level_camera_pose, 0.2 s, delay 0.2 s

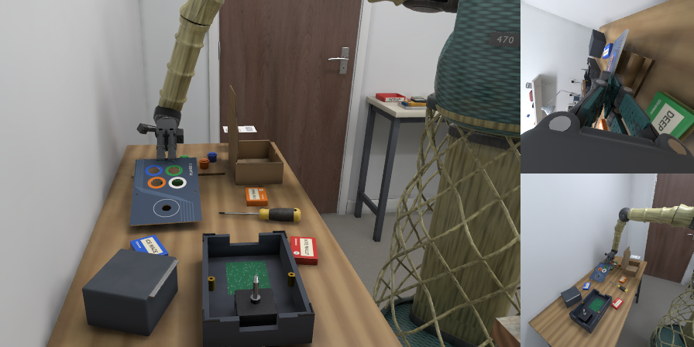R -245 403 1060, 17 27 -95, -5 96 27, 3. Base. Camera 495, 1 38 92, 100 -3 0
R439601515517527405495596527003 B500500500

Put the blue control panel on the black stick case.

R439597515517526405495597525000
